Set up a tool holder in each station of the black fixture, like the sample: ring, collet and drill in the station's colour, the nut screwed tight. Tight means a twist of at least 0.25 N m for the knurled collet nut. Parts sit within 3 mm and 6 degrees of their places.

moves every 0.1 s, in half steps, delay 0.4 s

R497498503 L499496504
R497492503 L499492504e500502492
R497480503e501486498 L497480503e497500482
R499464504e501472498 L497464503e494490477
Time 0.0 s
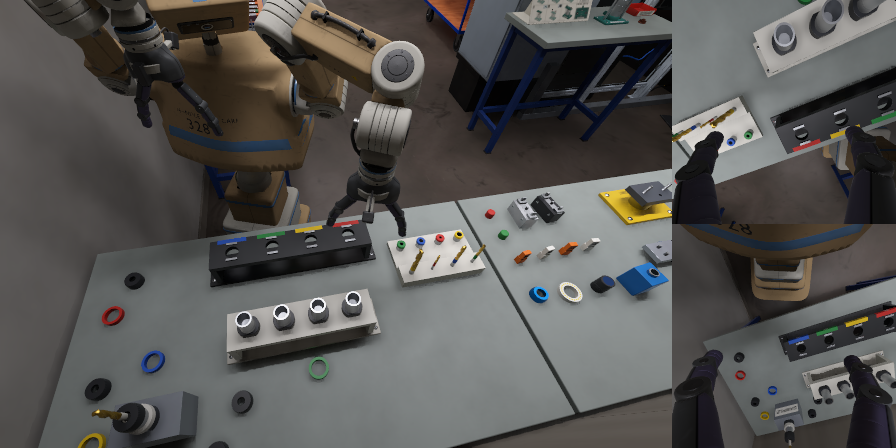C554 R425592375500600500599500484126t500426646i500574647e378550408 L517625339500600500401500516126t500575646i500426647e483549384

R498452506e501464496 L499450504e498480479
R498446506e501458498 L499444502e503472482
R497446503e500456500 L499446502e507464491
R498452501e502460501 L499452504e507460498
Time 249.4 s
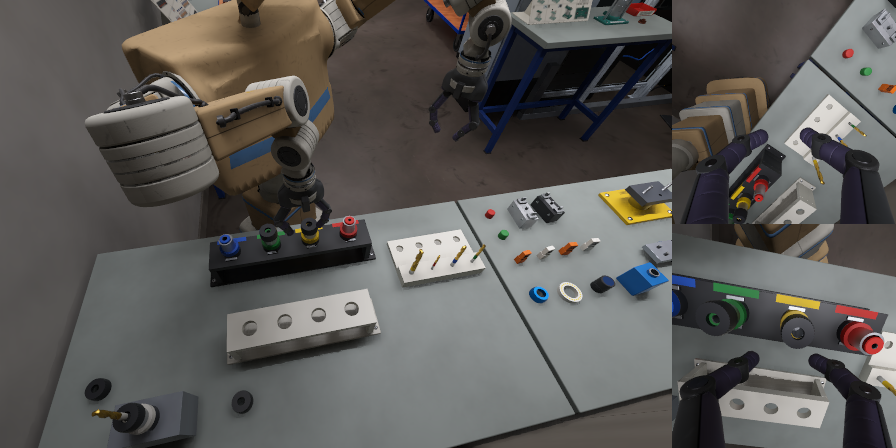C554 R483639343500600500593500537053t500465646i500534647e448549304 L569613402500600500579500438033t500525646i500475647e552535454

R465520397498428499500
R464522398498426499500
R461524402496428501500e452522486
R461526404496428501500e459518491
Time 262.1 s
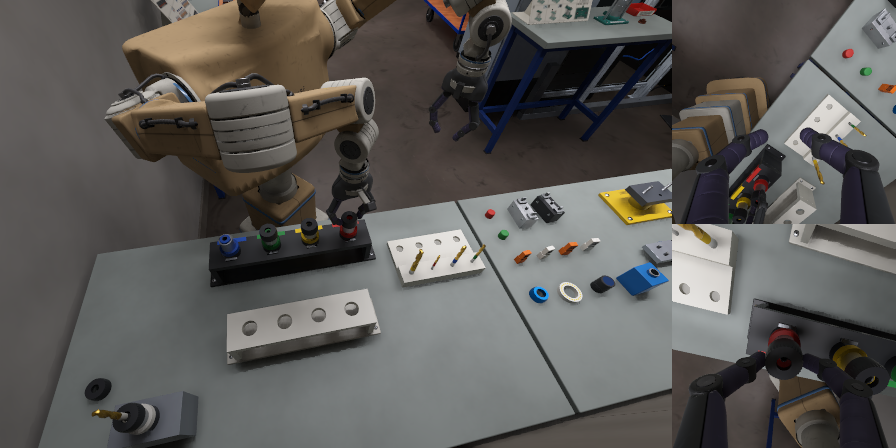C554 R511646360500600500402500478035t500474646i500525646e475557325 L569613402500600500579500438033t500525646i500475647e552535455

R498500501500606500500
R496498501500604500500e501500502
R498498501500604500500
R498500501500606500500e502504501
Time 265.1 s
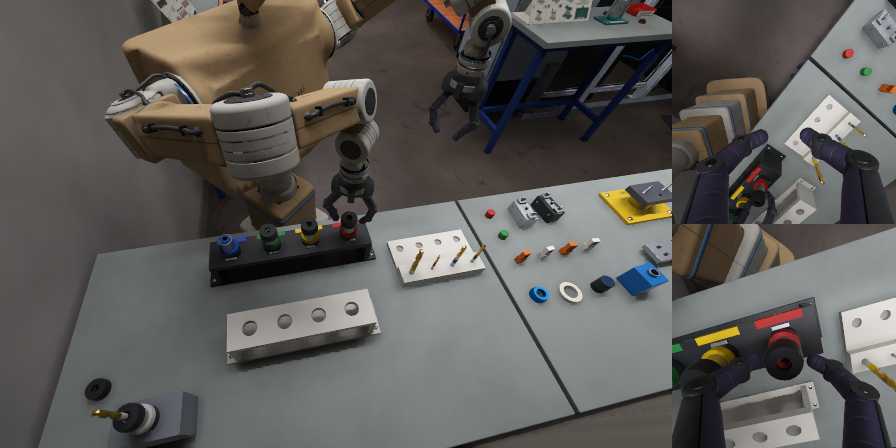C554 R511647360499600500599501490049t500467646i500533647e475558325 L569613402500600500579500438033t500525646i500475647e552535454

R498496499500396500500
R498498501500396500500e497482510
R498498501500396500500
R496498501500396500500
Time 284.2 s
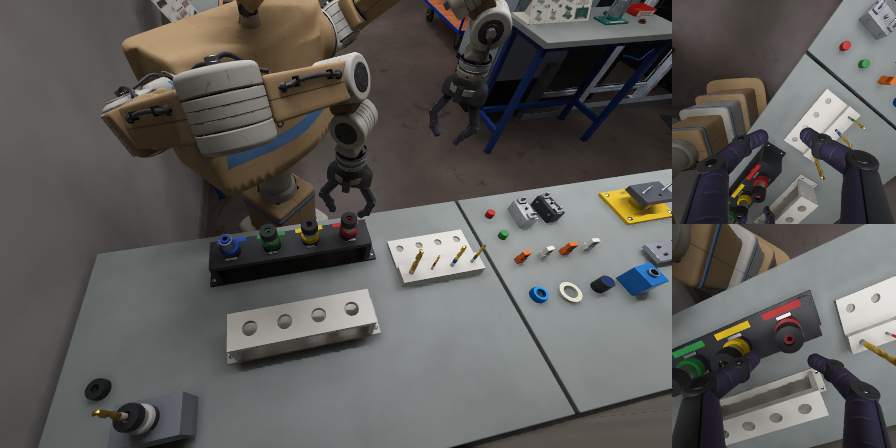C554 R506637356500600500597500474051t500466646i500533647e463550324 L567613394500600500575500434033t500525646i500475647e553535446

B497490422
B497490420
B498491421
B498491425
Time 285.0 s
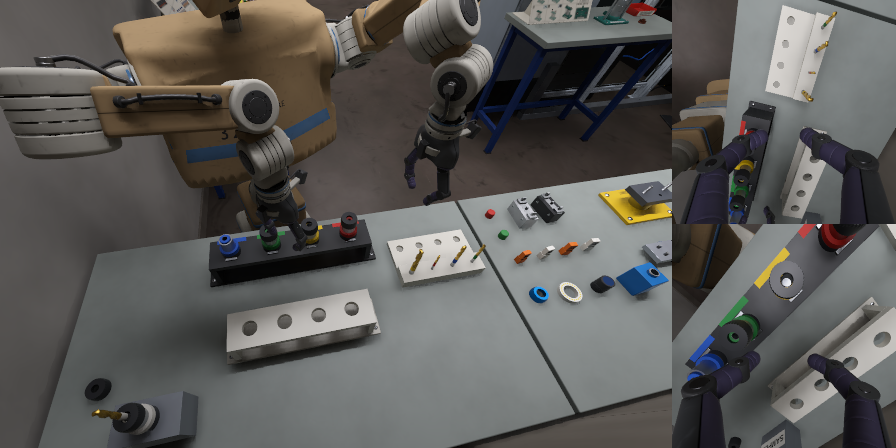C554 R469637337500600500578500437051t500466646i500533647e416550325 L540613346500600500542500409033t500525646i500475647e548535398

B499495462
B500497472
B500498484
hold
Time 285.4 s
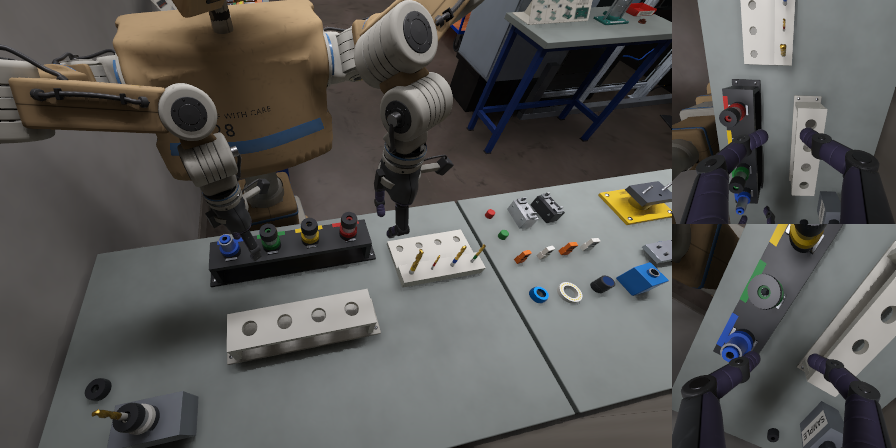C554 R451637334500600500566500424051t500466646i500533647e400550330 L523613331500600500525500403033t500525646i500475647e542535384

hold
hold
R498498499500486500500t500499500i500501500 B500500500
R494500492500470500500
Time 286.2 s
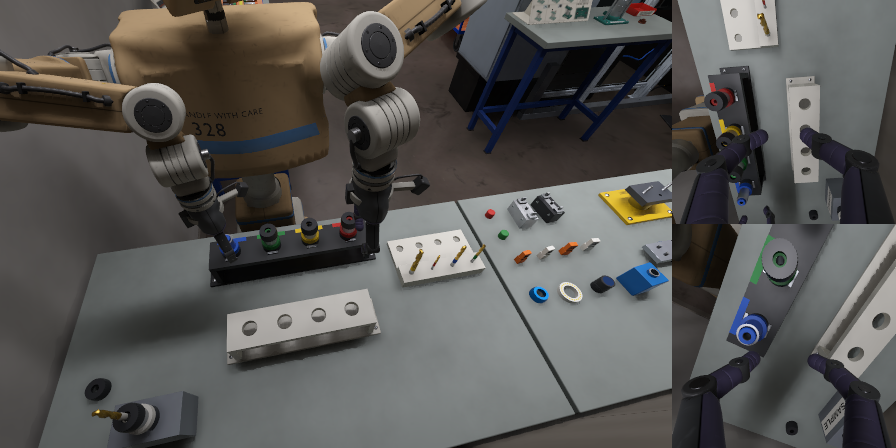C554 R442637333500600500562500421051t500466646i500533647e391550334 L514613324500600500516500401033t500525646i500475647e537535375

R449522415498476499500
R442524417498454499500e479510492
R439524421498440499500e483506495
R436522424498434499500e483512493
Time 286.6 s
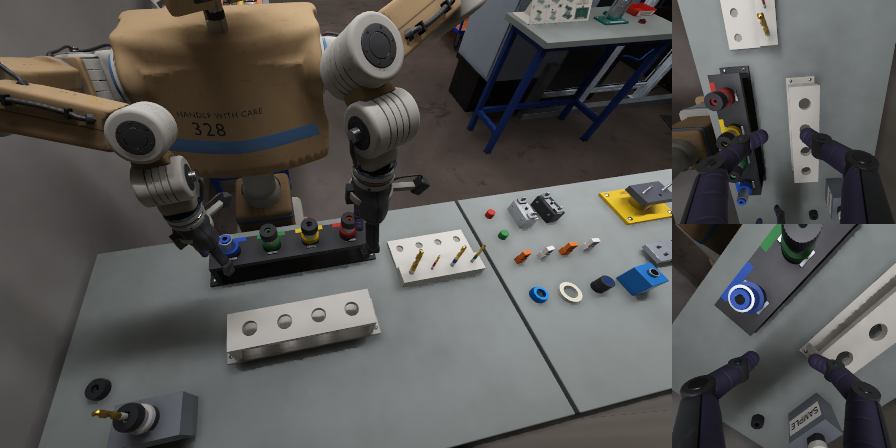C554 R437640321500600501581500442052t500465646i500534647e386552332 L514613324500600500516500401033t500525646i500475647e537535375

R433522429498432499500e483526487
R426524431498432499500e476538483
R420526436498432499500e471542484
R417528441498432499500e475544485
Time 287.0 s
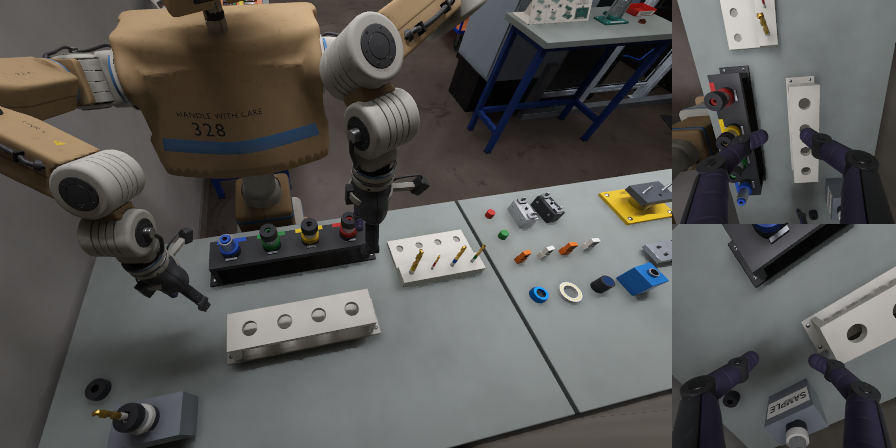C554 R426645304500600501595500467053t500465646i500534647e382554331 L513613324500600500516500401033t500525646i500475647e537535375

R415528447498432501500e477546487
R414530453498436501500e482546489
R412532459498438501500e482546491
R415534463498444501500e488546492
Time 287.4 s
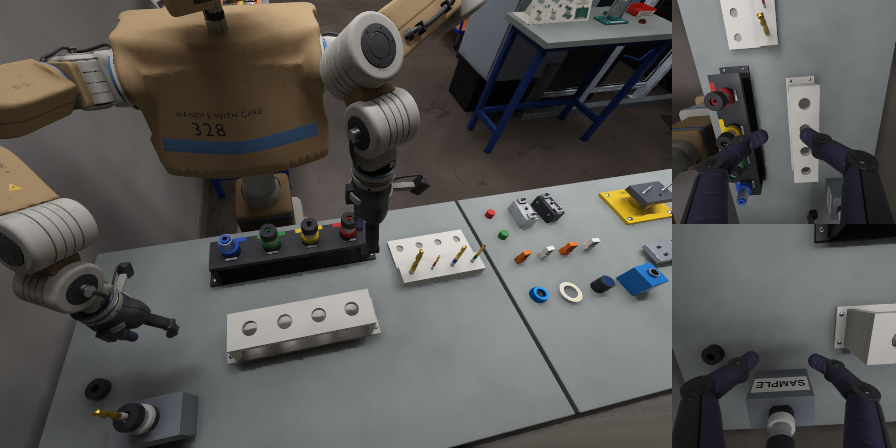C554 R409652288501600501597499522053t500465646i500534647e374562327 L513613324500600500516500401033t500525646i500475647e537535375

R417540470498448499500e491554493
R427542477498456499500e498556493
R456540488498470501500e509546496
R482536497498484501500e513536499
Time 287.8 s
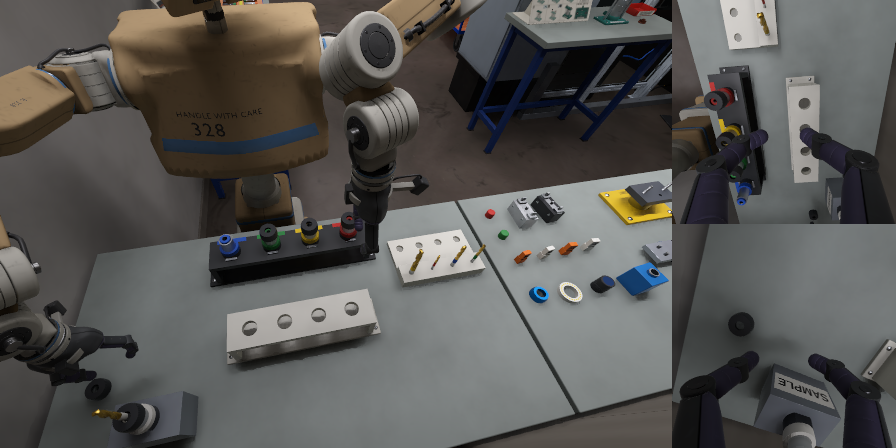C554 R390659277500600501577499564053t500465646i500534647e369572326 L513613324500600500516500401033t500525646i500475647e537535375

R497520503
R501504504
hold
hold
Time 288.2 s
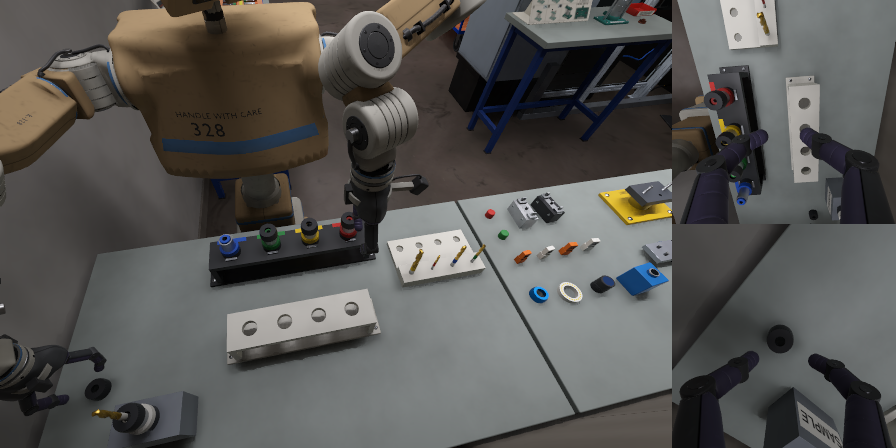C554 R377667272501600501558499582053t500465646i500534647e368579325 L513613324500600500516500401033t500525646i500475647e537535375

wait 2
R502496509
R504496509
R502496509500498500500
R500496506
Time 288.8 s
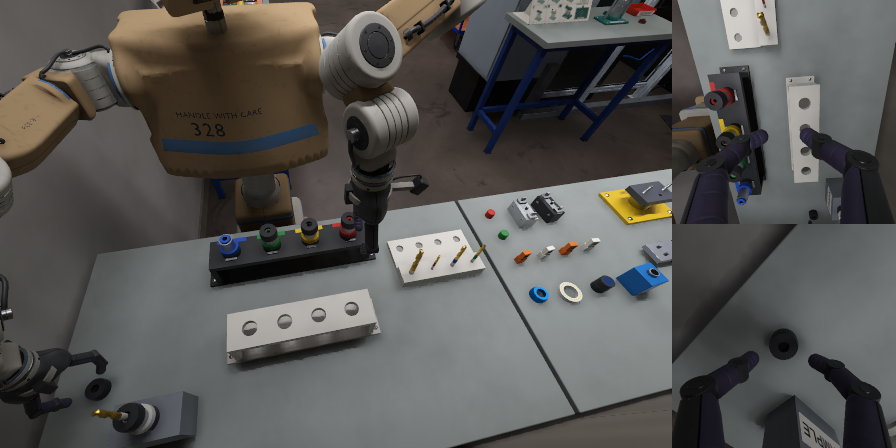C554 R377670272500600500556500583053t500465646i500534647e368581325 L513613324500600500516500401033t500525646i500475647e537535375

hold
R500498506
R499508504
R497520503
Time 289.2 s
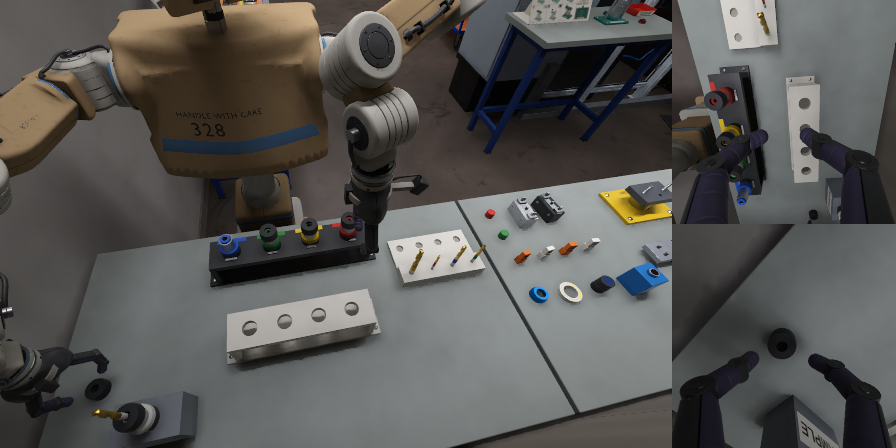C554 R377670272500600500555500583053t500465646i500534647e368581325 L513613324500600500516500401033t500525646i500475647e537535375

R497532503499500502500
R499538504
R499534504
R500524506
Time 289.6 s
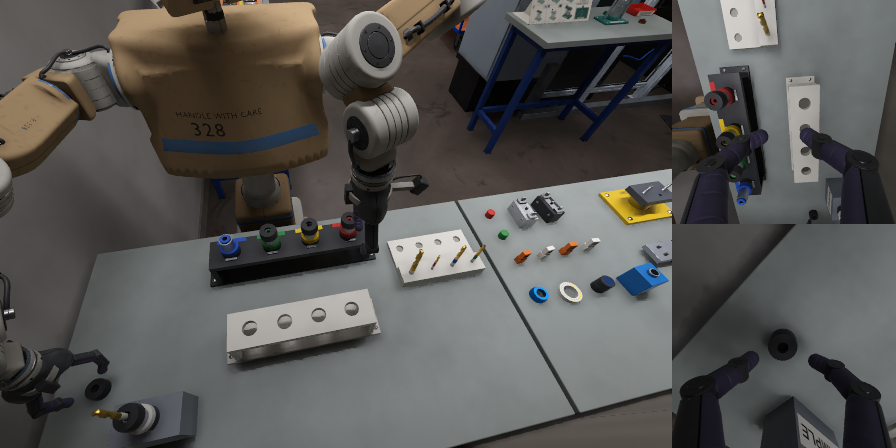C554 R377672272500600500555500583053t500465646i500534647e368582325 L513613324500600500516500401033t500525646i500475647e537535375

R501510504
hold
hold
Rt500505500i500495500
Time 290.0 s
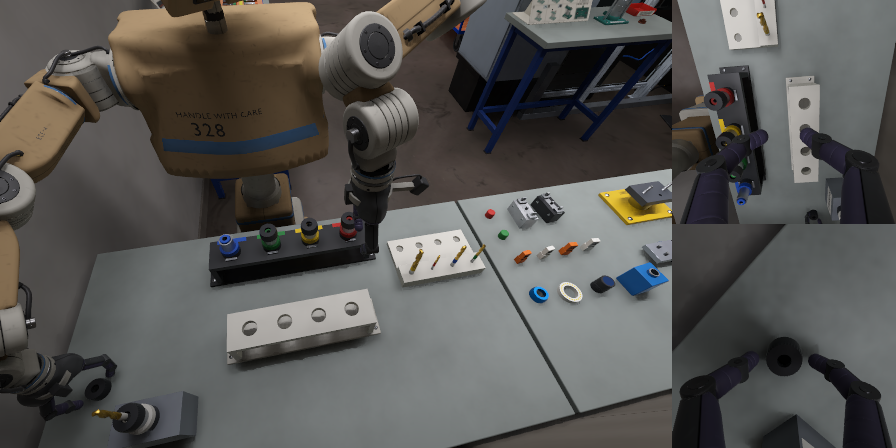C554 R377680272500600500555500583053t500465646i500534647e372589325 L513613324500600500516500401033t500525646i500475647e537535375

hold
Rt500505500i500495500
Rt500506500i500495500
Rt500506500i500495500
Rt500506500i500498500
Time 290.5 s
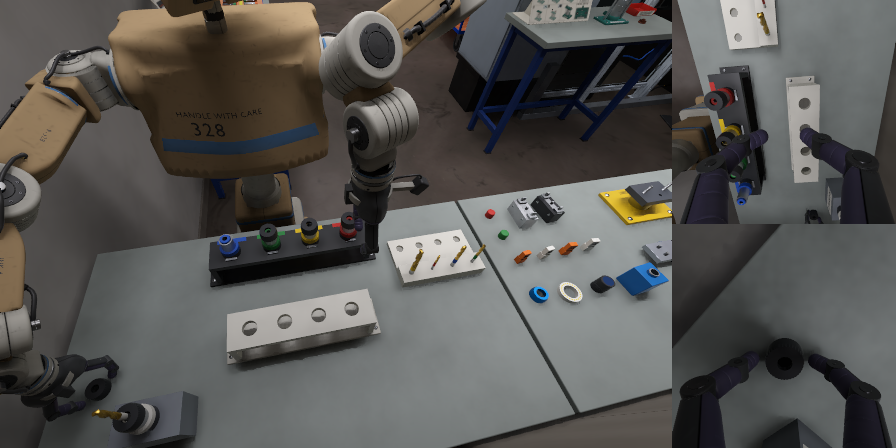C554 R377681272500600500555500583049t500467646i500533647e372590325 L513613324500600500516500401033t500525646i500475647e537535375

Rt500504498i500493498
Rt500515495i500477493
Rt500524490i500463484
Rt500528488i500459480
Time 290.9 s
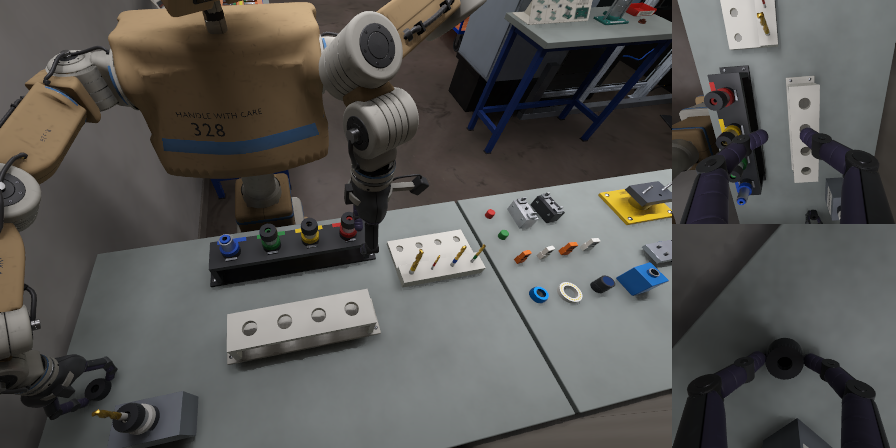C554 R377681272500600500555500583039t500473647i500529647e372590325 L513613324500600500516500401033t500525646i500475647e537535375

Rt500529488i500459480
hold
hold
hold
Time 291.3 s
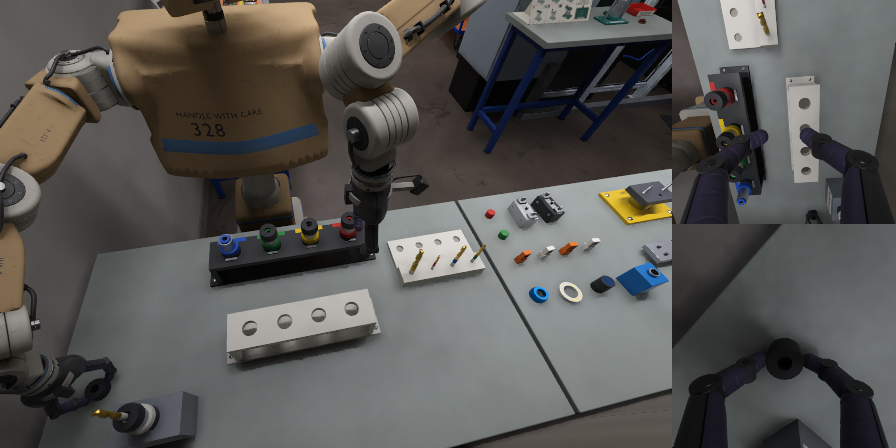C554 R377681272500600500555500583035t500475646i500526646e372590325 L513613324500600500516500401033t500525646i500475647e537535375

hold
R500496508
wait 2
R500494506
hold
R500494506
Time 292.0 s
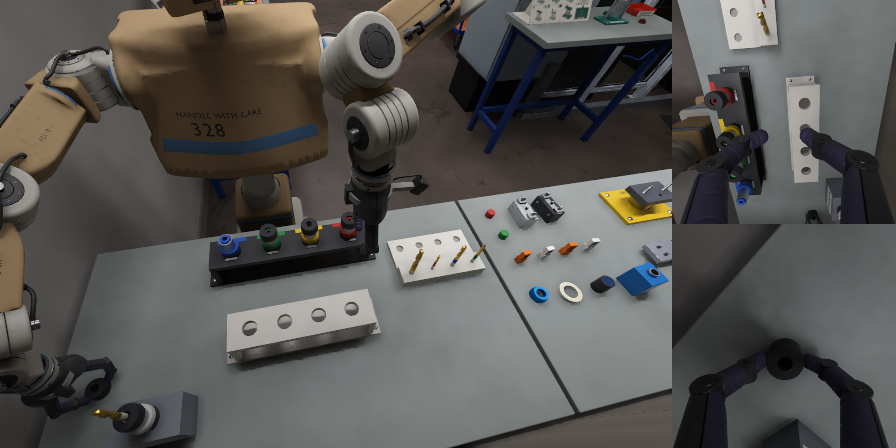C554 R376681272500600500555501583035t500475645i500526646e372589325 L513613324500600500516500401033t500525646i500475647e537535375

R500484508
R502472509500494500500
R518458516500474500500
R537448525500452500500e489460501
R552446536502436501500
R561448540502424501500
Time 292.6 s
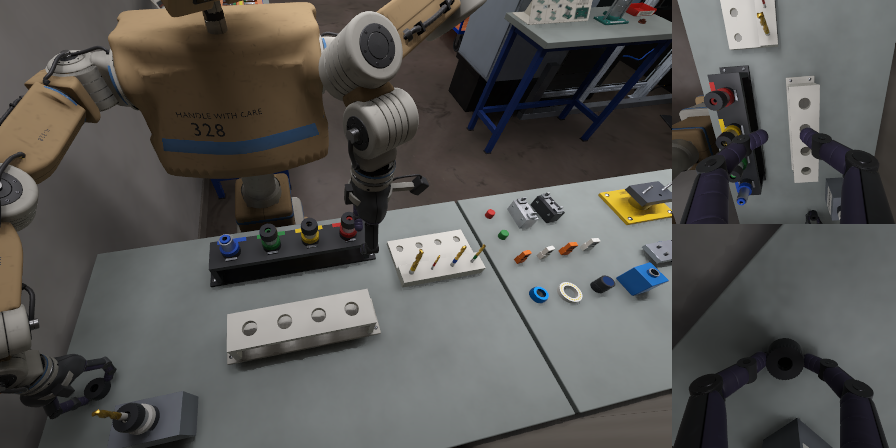C554 R376680272500600500555501583035t500475645i500526646e371588325 L513613324500600500516500401033t500525646i500475647e537535375

R562454545502420501500
R560456544500420500500
R556462545500422500500
R554464544502420501500e515472504
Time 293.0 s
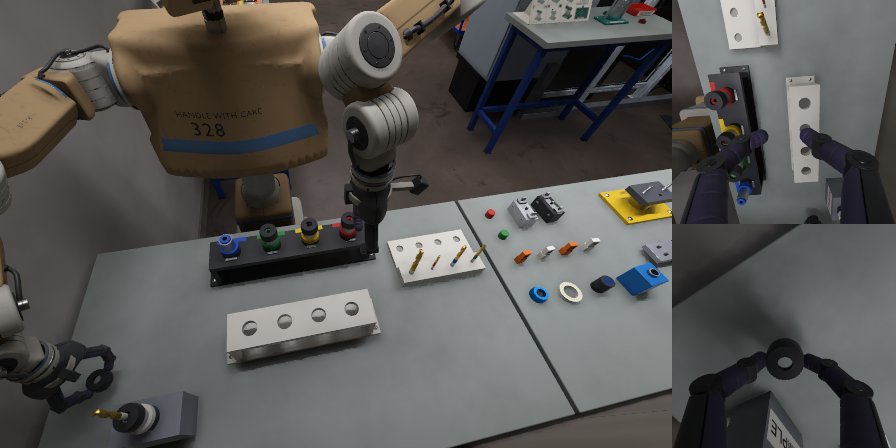C554 R385669276499600500520500598035t500475645i500526646e367577325 L513613324500600500516500401033t500525646i500475647e537535375

R553464546502418499500
R550466545502420499500
R549464547502418501500
R547466548500418500500
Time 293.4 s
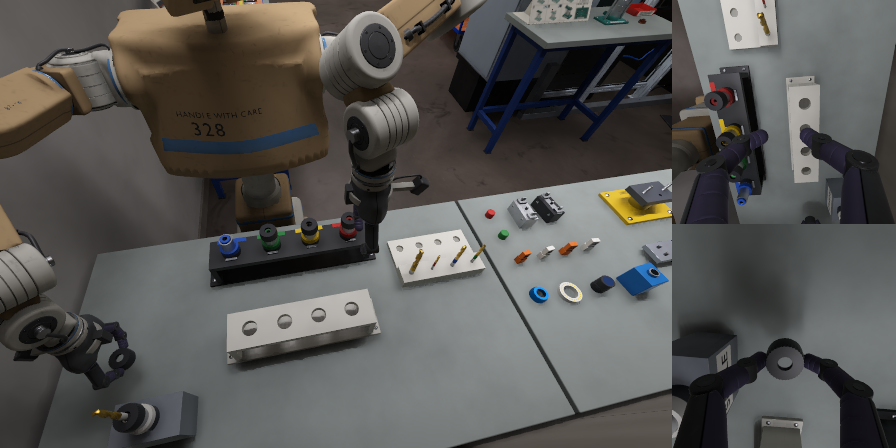C554 R398661285499600499460501592035t500475645i500526646e368568326 L513613324500600500516500401033t500525646i500475647e537535375

R544468550500420500500
R542468551502418501500
R539468553502418499500
R539470553502418499500
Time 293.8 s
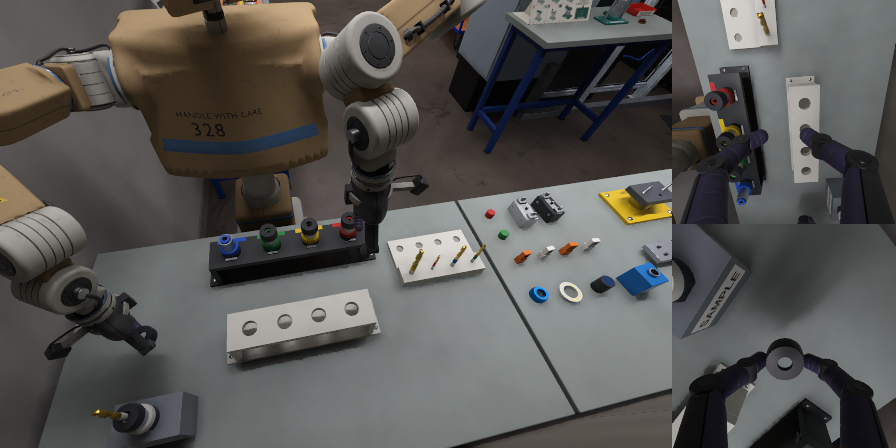C554 R409654294499600499415500553035t500475645i500526646e371560328 L513613324500600500516500401033t500525646i500475647e537535375

R537470554500420500500
R538468558500418500500
R535468560502420499500
R533468559502420499500e523466521
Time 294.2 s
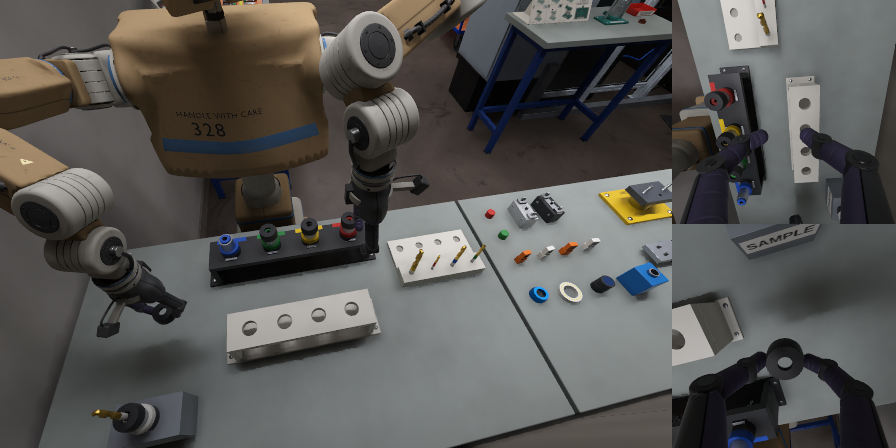C554 R418648305500600499400500495035t500475645i500526646e375553331 L513613324500600500516500401033t500525646i500475647e537535375

R529470558500424500500e523466523
R525472557500434500500e521472521
R523474558502450501500e518476518
R524472563502462499500e517476519
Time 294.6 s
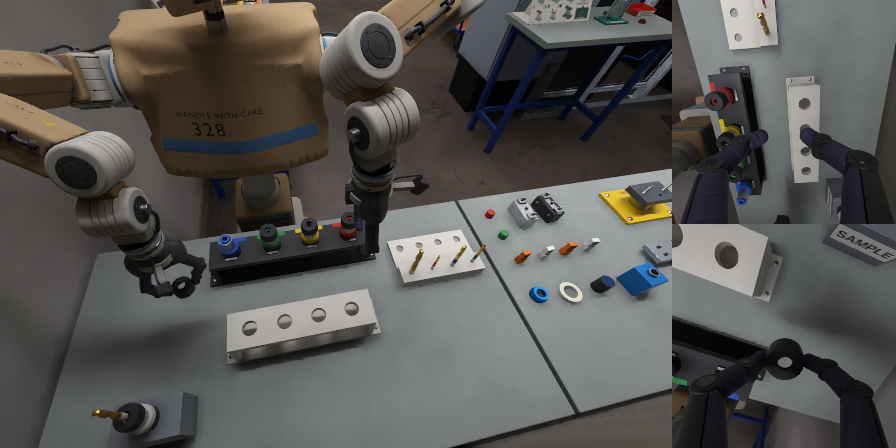C554 R425643315500600499417500445035t500475645i500526646e378547334 L513613324500600500516500401033t500525646i500475647e537535375

R525470574502454499500
R527470582502436501500
R523476573500430500500e525472530
R514486552500436500500e518478524
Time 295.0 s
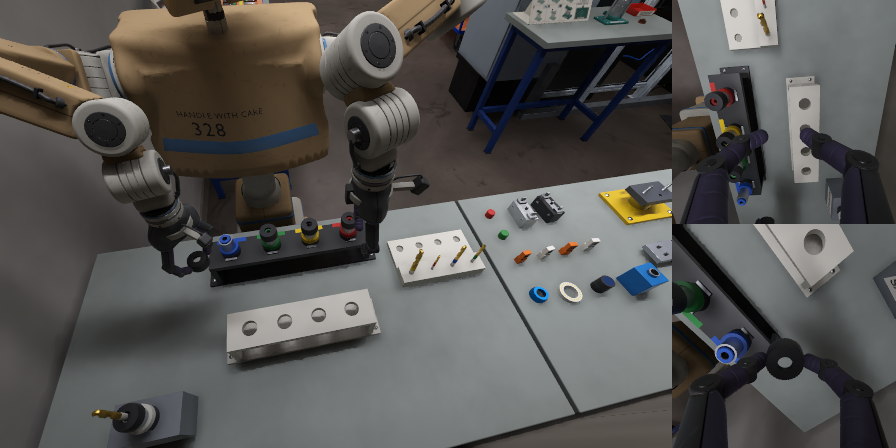C554 R431637327500600499452500412035t500475645i500526646e382540339 L513613324500600500516500401033t500525646i500475647e537535375

R506500529502452501500e514492510
R499512510502472499500e509506498
R498510501502488499500
hold
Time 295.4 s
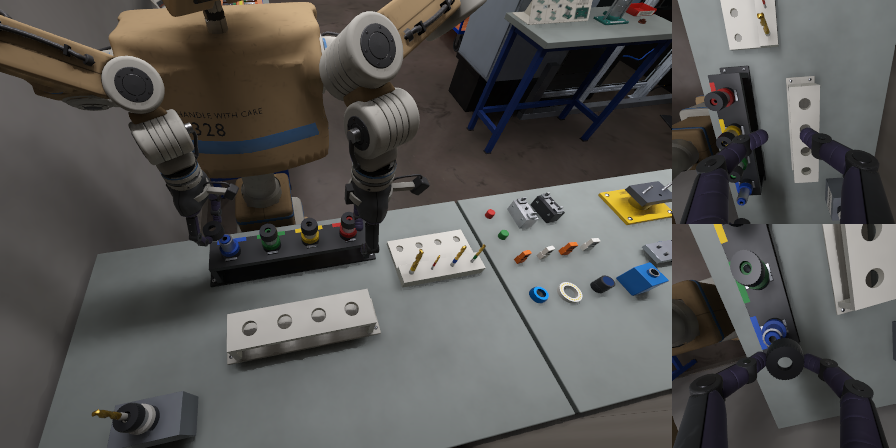C554 R437632342500600500493500400035t500475645i500526646e387534345 L513613324500600500516500401033t500525646i500475647e537535375

R497498503500500500500
hold
hold
R498498501500496500500
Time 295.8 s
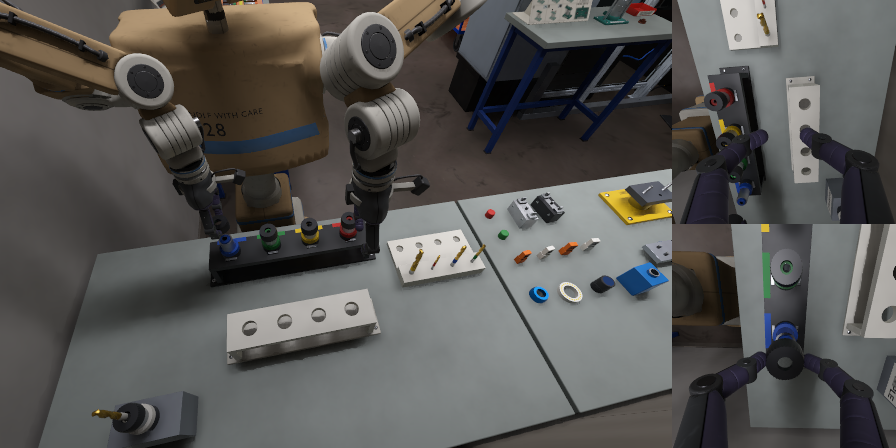C554 R438633346500600501518501402035t500475645i500526646e389533346 L514613324500600500516500401033t500525646i500475647e536535375

R498498501500490500500
R498498501501488498500
R498500501501486498500
R498500501500486500500
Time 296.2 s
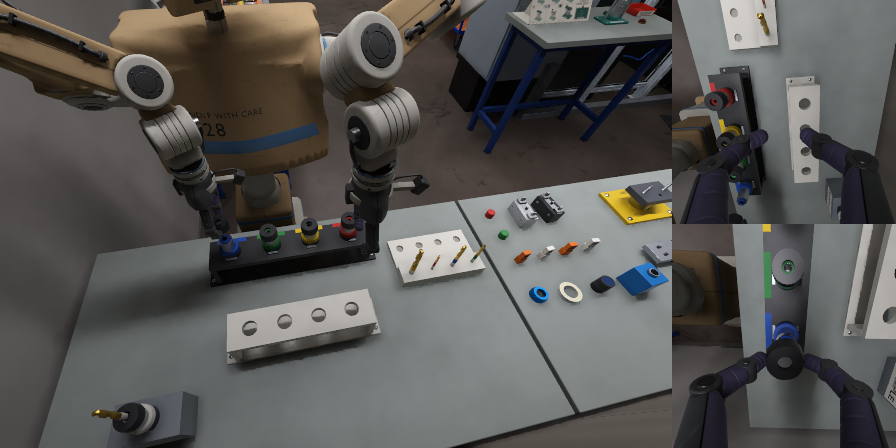C554 R437633346500600501518501402035t500475645i500526646e389533346 L513613324500600500516500401033t500525646i500475647e537535375

R498500501500486500500
R498500501501486498500
R498500501501486498500
R497500503500486500500
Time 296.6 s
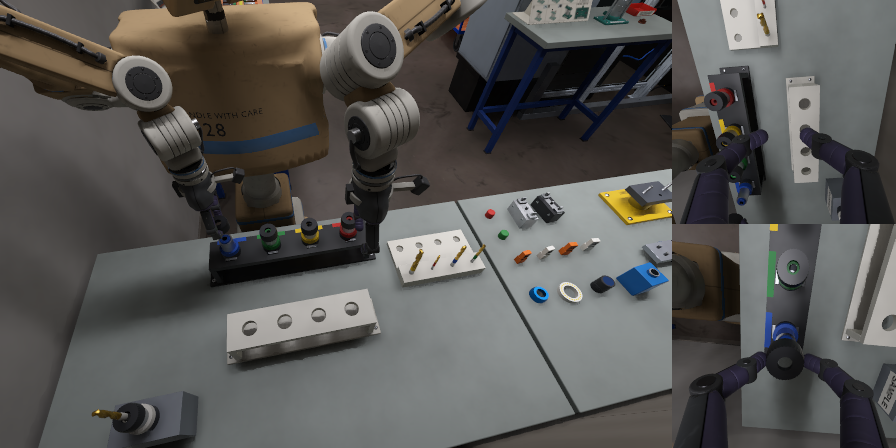C554 R437634346501600501526501403035t500475645i500526646e388533346 L513613324500600500516500401033t500525646i500475647e537535375

R497500503500486500500
R498504501501486498500
R498510501501488498500
R498520501
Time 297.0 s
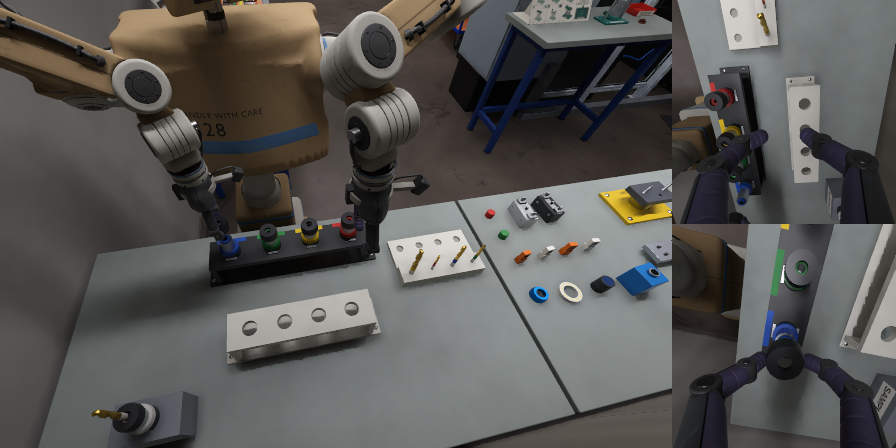C554 R437634346501600502536501407035t500475645i500526646e388534345 L513613324500600500516500401033t500525646i500475647e537535375

R498532501
R498534501
R497530503
R499526504
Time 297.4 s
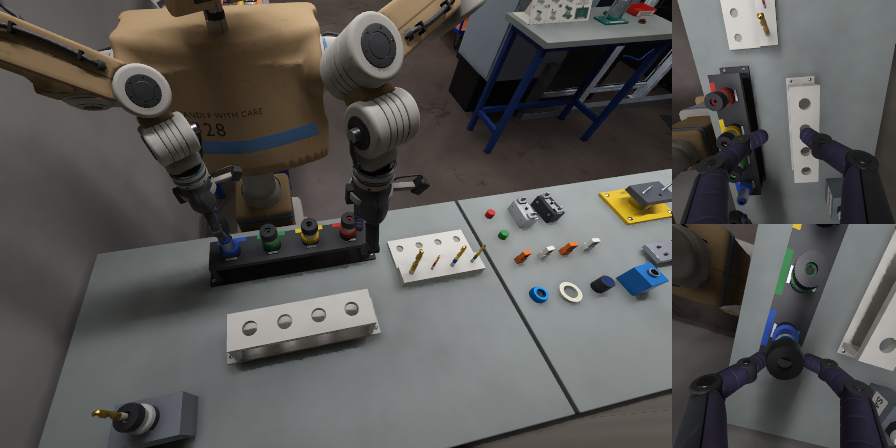C554 R437637346502600502546501411035t500475645i500526646e389535344 L513613324500600500516500401033t500525646i500475647e537535375

R499520502
R499510502
R498502501
hold
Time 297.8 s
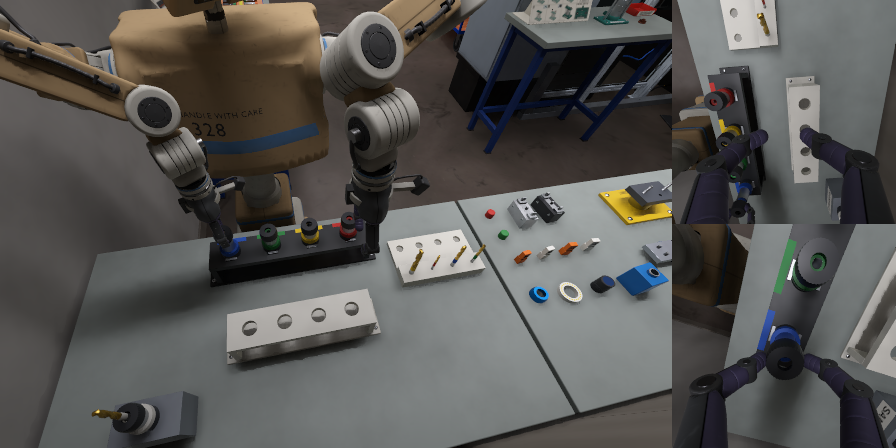C554 R437644346501600502546501411035t500475645i500526646e392540341 L514613324500600500516500401033t500525646i500475647e537535375

hold
hold
R499498504498500501500
R499498504495506503500t500523491i500465484
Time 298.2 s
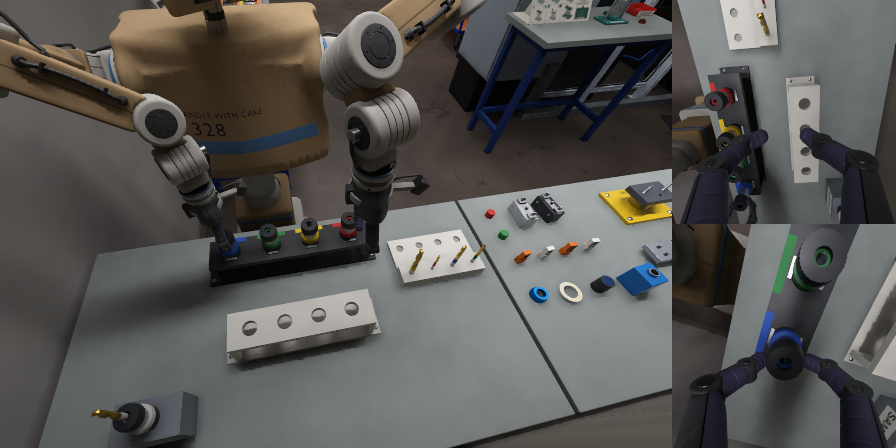C554 R437646346502600502546501411035t500475645i500526646e392541341 L513613324500600500516500401033t500525646i500475647e537535375

R499498504497542503500t500520493i500468487
R499498502499582502500t500518494i500471489
R498498501500602500500t500517495i500473491e498510491
R498498501500606500500t500516495i500475491
R498498501500606500500t500516495i500476492
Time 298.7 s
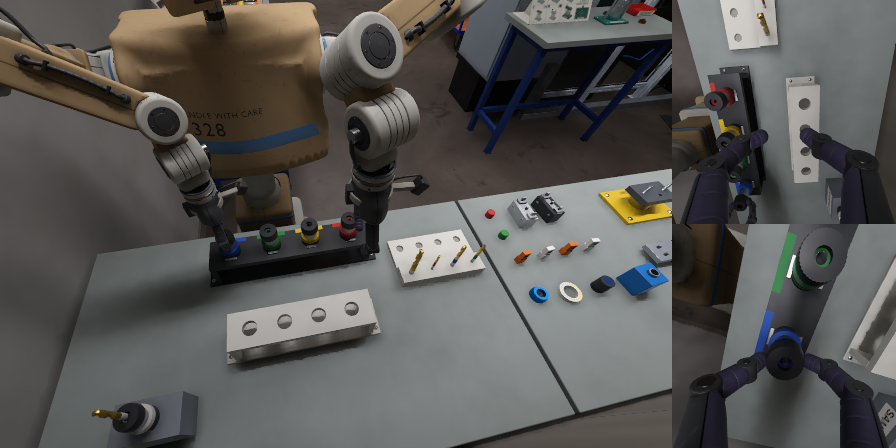C554 R437646346501600500544500410035t500475645i500526646e394540341 L513613324500600500516500401033t500525646i500475647e537535375

R498498501498604499500t500515495i500477492
R497500503498604499500i500478493
R497498503500606500500t500514496e496512493
R497498503500606500500i500479493
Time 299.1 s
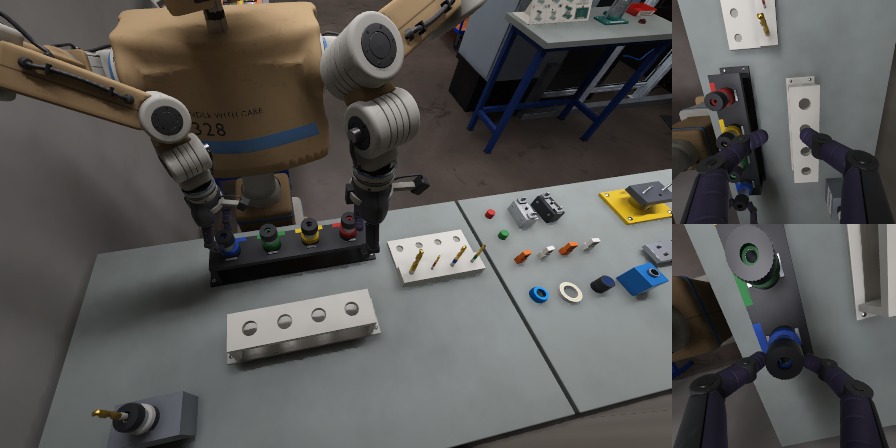C554 R437646346500600500469500405035t500474646i500526646e393543339 L514613324500600500516500401033t500525646i500475647e537535375

R498498501500604500500
R498498501500604500500
R497498503498604499500e498510493
R497498503498604499500
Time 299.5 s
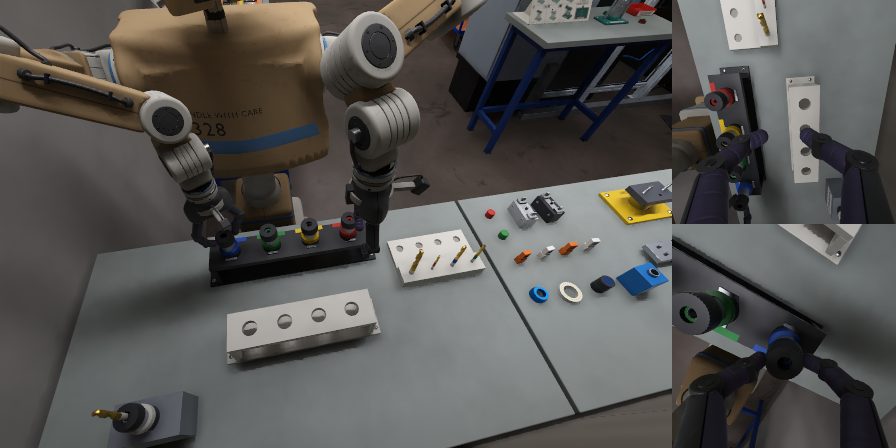C554 R437646346500600500411500455036t500474646i500526646e392546337 L514613324500600500516500401033t500525646i500475647e537535375

R497498503500606500500
R497498503500606500500
R497498503500606500500e500512494
R497498503500606500500
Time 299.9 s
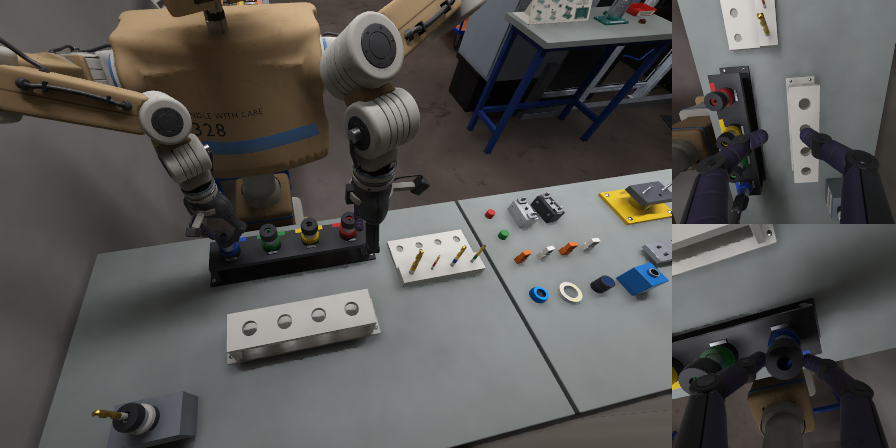C554 R437646346500600499405500530036t500474646i500526646e391548336 L514613324500600500516500401033t500525646i500475647e537535375

R497498503500606500500
R497498503500608500500
R497498503501606498500e499512496
R497498503501604498500
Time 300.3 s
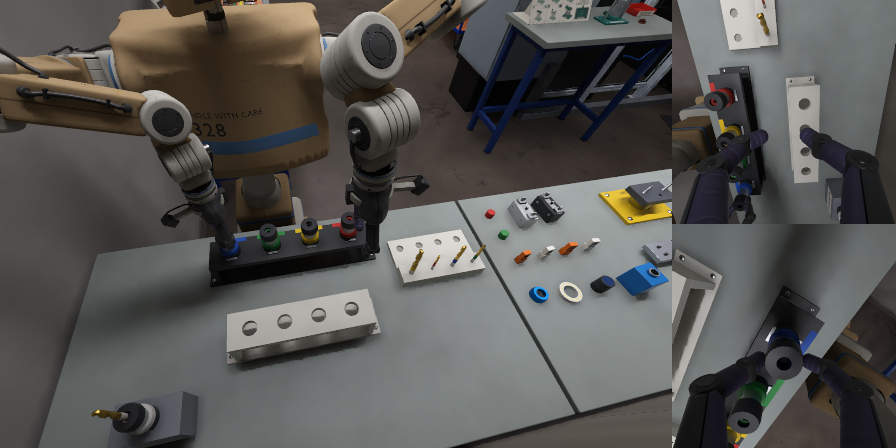C554 R437646346500600499452501588036t500474646i500526646e391551334 L514613324500600500516500401033t500525646i500475647e537535375

R499498504500604500500
R499498504500606500500
R499498504500606500500
R499498502501606498500e497510495
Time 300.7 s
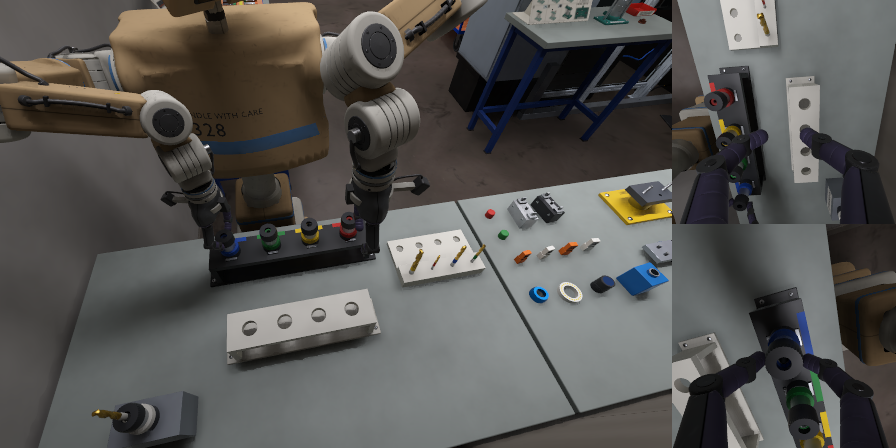C554 R437646346500600499520501598036t500474646i500526646e390553333 L514613324500600500516500401033t500525646i500475647e537535375

R499498504501604498500e499492504
R499498504501606498500
R499498504500606500500e499502498
R499498502500604500500
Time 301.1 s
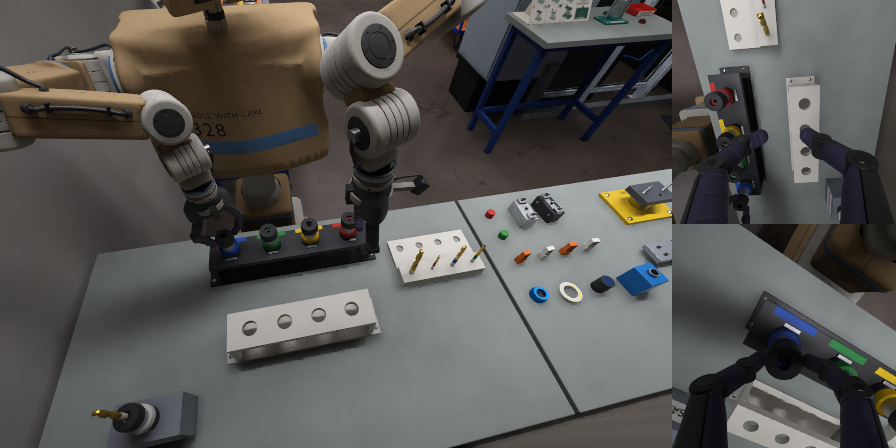C554 R437647346500600499588501548036t500474646i500526646e390556331 L513613324500600500516500401033t500525646i500475647e537535375

R499498502500598500500
R499498504501564498500
hold
R499498504500504500500
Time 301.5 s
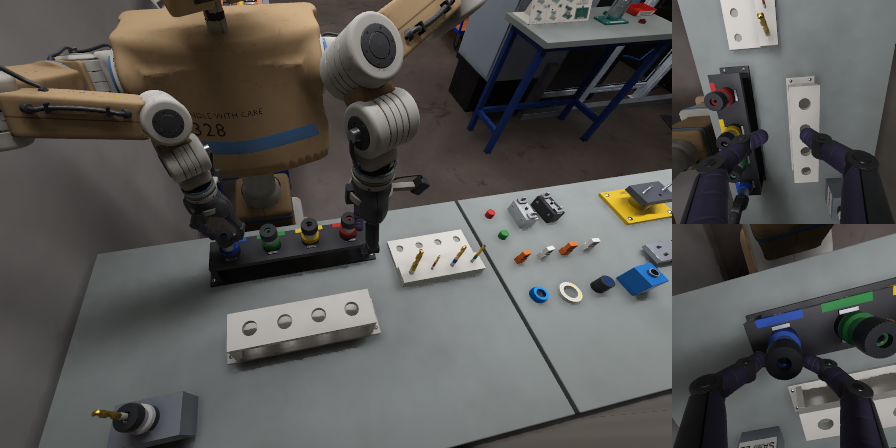C554 R437647346500600499596500473036t500474646i500526646e391555332 L513613324500600500516500401033t500525646i500475647e537535375

hold
hold
Rt500511497i500485496
Rt500504499i500495499
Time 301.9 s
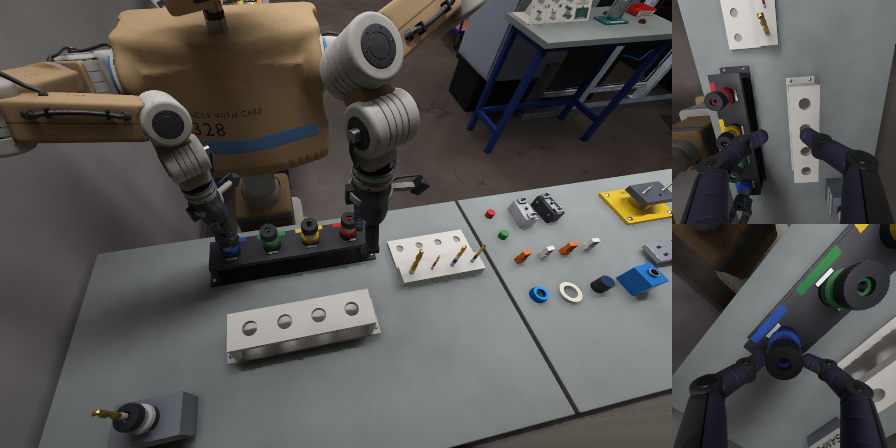C554 R437647346500600500579500439036t500474646i500526646e390557331 L513613324500600500516500401033t500525646i500475647e537535375

Rt500499500i500501500
Rt500497500i500503500
Rt500495500i500504500
R498498501t500494500i500505500
hold
Rt500498500i500502500
R498498501498492499500
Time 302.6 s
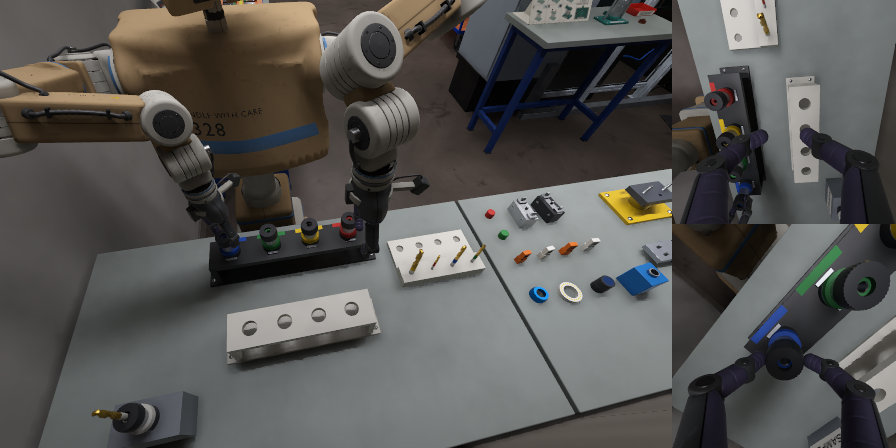C554 R437647346500600500579500439040t500472646i500529647e390557331 L513613324500600500516500401033t500525646i500475647e537535375

R499498502498456499500
R499498502500418500500e500486506
R498498501500402500500
R497498503500396500500
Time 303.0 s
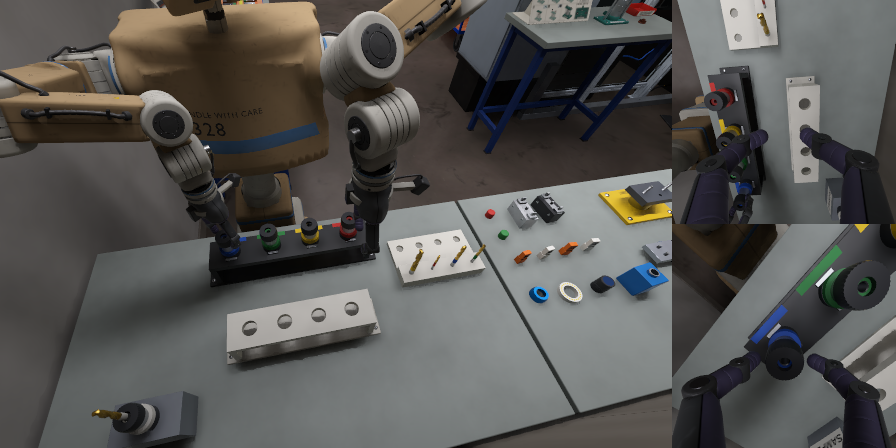C554 R437647346500600500579500439049t500467646i500533647e390557331 L513613324500600500516500401033t500525646i500475647e537535375

R499496502500394500500
R499498502500396500500
R498498501500398500500e502488507
R498498501500396500500
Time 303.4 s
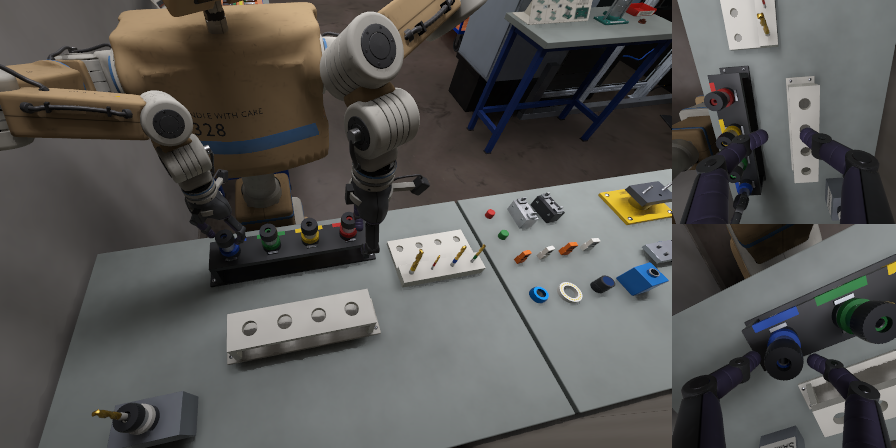C554 R437647346500600499599500484049t500467646i500533647e390555332 L514613324500600500516500401033t500525646i500475647e537535375

R498496501499396502500
R499498504499398502500
R499498504500396500500e502488507
R498498501500394500500
